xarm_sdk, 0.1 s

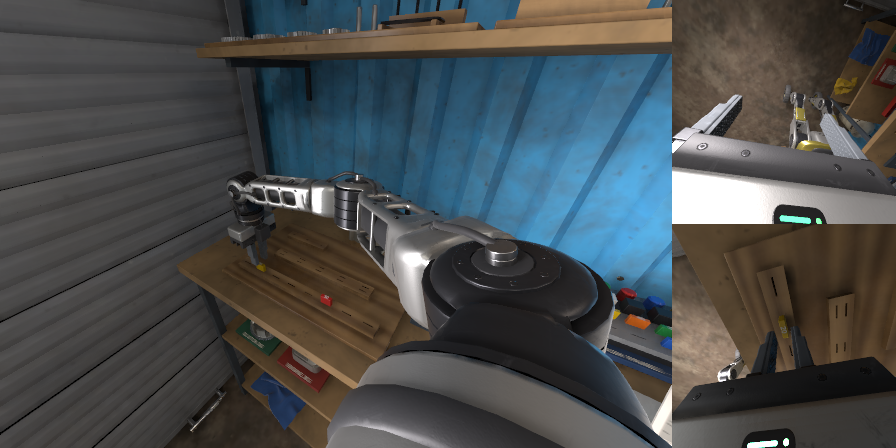R 546 -413 68, 0 0 -100, -1 -100 0, 21. L 340 301 354, 0 0 -100, 0 -100 0, 110. Base. Head -58 32. Camera 87 -76 507, 45 -72 -53, -85 -53 0
right.set_servo_cartesian([546.1, -413.4, 67.6, -179.9, 0.1, -0.8])
right.set_gripper_position(162)
left.set_servo_cartesian([339.7, 300.5, 354.2, 180.0, 0.0, 0.0])
left.set_gripper_position(850)
base.move(0.0, 0.0, 0.0)
head.move(-58.0, 32.0)

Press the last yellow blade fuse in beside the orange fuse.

right.set_servo_cartesian([547.6, -413.0, 57.7, -179.9, 0.0, -0.8])
base.move(-0.3, 0.0, 0.0)
head.move(-57.9, 32.0)
